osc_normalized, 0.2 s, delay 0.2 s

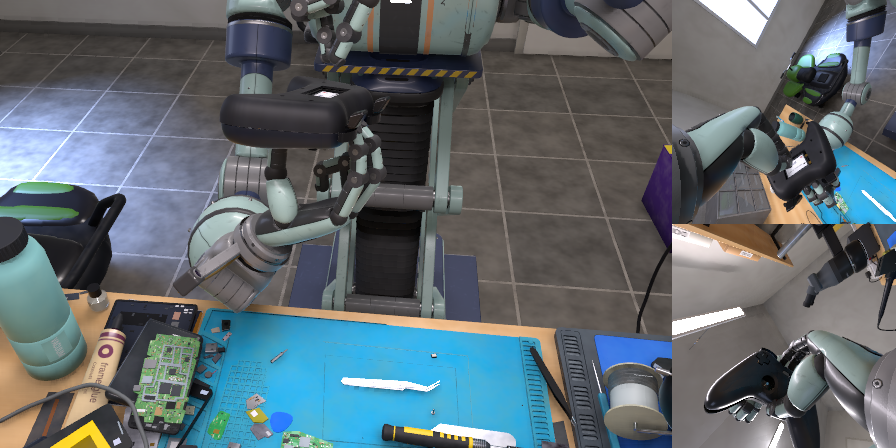R 573 -60 1085, -30 7 95, 26 97 1, 57, tips 16 8 125, 24 81 125, 7 80 125, -10 43 56. L 550 -54 1156, 31 -7 -95, 29 96 3, 0, tips 14 -40 124, 17 -49 125, 7 -43 65, -10 -41 57. Camera 1050 12 1388, -75 -10 -65, -12 99 -1

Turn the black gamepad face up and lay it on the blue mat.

[0.000, 0.000, 0.000, 0.000, 0.000, 0.000, 0.12, 0.000, 0.000, 0.000, 0.000, 0.000, 0.000, 0.000, 0.000, 0.000, 0.000, 0.000, 0.000, -0.005, 0.001, 0.018, 0.000, 0.000, 0.000, 1.00, -0.008, 0.052, 0.032, -0.012, -0.059, 0.030, 0.000, -0.005, 0.006, 0.000, -0.007, 0.006]
